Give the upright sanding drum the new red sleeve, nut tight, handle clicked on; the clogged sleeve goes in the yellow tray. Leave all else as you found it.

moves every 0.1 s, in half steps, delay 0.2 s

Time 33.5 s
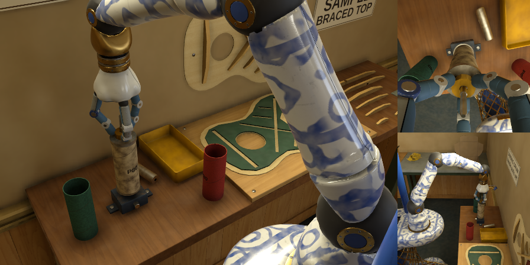C537 R464622416500600500600500502026t500478646i517510645m481510645e521535363

R502498500500388500500m514492493
R502498500498390500500
R502498500498388500500
R502498500500388500500
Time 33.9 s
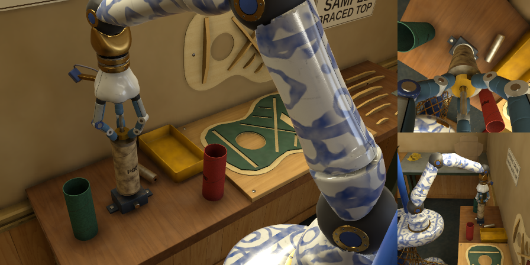C537 R464622416500600501565500576026t500479646i517509645m482510645e523535366

R502498500500388500500
R502498500500390500500
R502498500498390500500
R502498500498390500500
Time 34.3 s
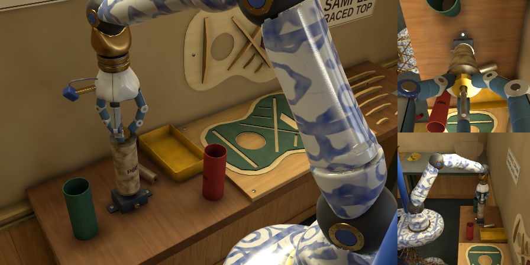C537 R464622416500600500487500599026t500479646i518510645m482510645e526535369

R502498502500390500500
R502498500500388500500
R502498500500388500500i487492493
R502498500498390500500
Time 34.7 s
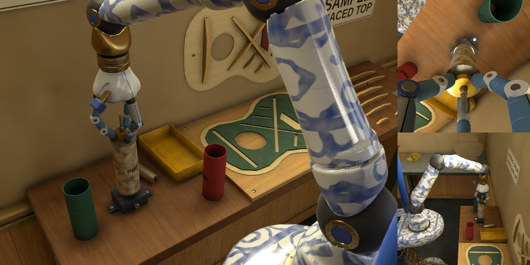C537 R464622416500600500418500558025t500479646i518510645m482510645e528535372

R502498500498388500500
R500498500500388500500
R500498500500388502500
R502498500500390502500
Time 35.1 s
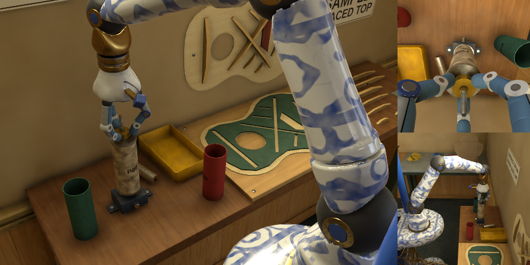C537 R464622416500600500403500477025t500479646i517510645m482510645e530535376

R500498500500388500500
R500498500500388500500
R500498500500390500500
R500498500500390500500
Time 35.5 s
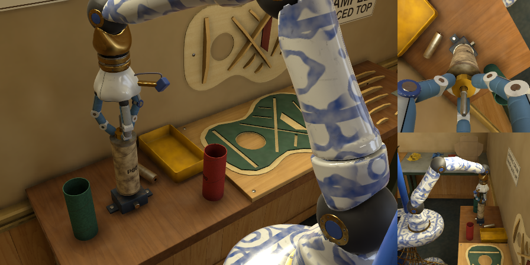C537 R464622416500600500452500412025t500479646i517510645m481510645e532536379

R500498500500388500500
R500498500498396502500
R502498498498436502500
R502498498500476500500
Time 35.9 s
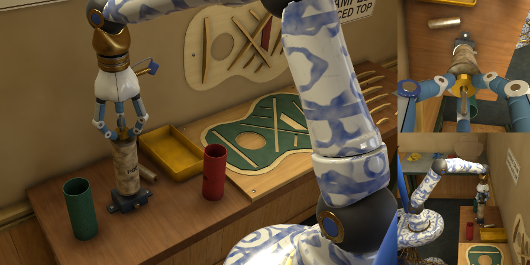C537 R464622416501600501533500406025t500479646i517510645m481510645e534537383

Rt500509496i490492495m512494495
Rt500511495i489492493m514493493
Rt500509496i491493495m511495495
R500500500500504500500t500503499i497498499m504498499
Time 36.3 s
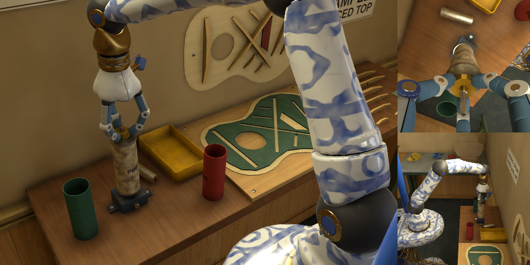C537 R464622416500600500559500419026t500479646i517510645m481510645e535537384

R500500500500512500500t500499500i500501500m499500500
R500500500500548500500t500499500i501501500m499500500
R500500500500586500500t500499500i501501500m498501500
R500500498500604500500t500498500i502502500m498501500
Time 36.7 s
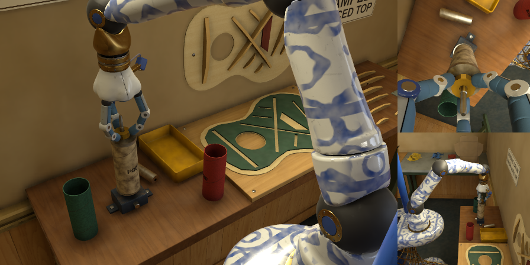C537 R464622416500600500555500417028t500477646i518510645m481511646e535537384

R500500500500610500500t500497500m498501500
R500500502500612498500
R500498500500612498500t500498500i502501500m499501500
R500498498500610500500t500498500i503502501m498501500
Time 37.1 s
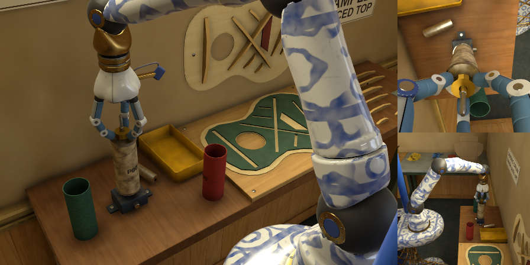C537 R464622416500600500486500401032t500475646i520511645m478512646e533536381

R500500500500610500500m498501500
R500500500500612498500
R500500500500610498500i501501501m499501501
R500500500502610500500
